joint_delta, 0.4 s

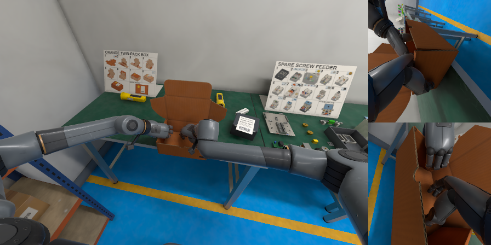R joints 64 40 -82 105 32 -51 40, 568 51 820, 22 -12 -97, 61 79 4, 69, tips 15 4 123, 27 89 125, 6 89 124, -16 90 121. L joints 39 76 -60 100 -76 21 89, 581 189 839, 67 6 -74, -4 100 5, 5, tips 14 -36 122, 25 -58 123, 6 -57 123, -14 -58 120. Torso joints 594. Base. Head 9 43. Camera 128 13 1355, 72 12 -68, 16 -99 0

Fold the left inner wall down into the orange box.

R498498496493506506494499t502500500i500500500m500500500r500500500 L499490495488501505496495t505487496i500505498m500505498r500501500 T499 B500500500 E501500
